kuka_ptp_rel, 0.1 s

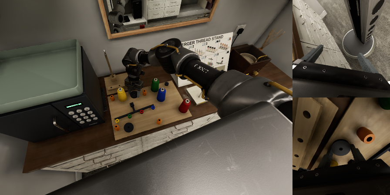R joints 75 4 -116 44 -60 18 2, 591 -127 925, -12 13 -98, -72 -69 0, 57. L joints -32 39 -7 124 -72 -20 134, 123 202 909, -9 -66 -75, -57 65 -51, 110. Torso joints 939. Base. Head -22 57. Camera 115 -26 1621, 50 -20 -84, -37 -93 0

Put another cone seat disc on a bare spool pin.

R: PTP_REL {A1 0.70, A2 0.84, A3 0.69, A4 1.85, A5 -0.54, A6 -0.69, A7 0.54}
R: GRIP(47.1)
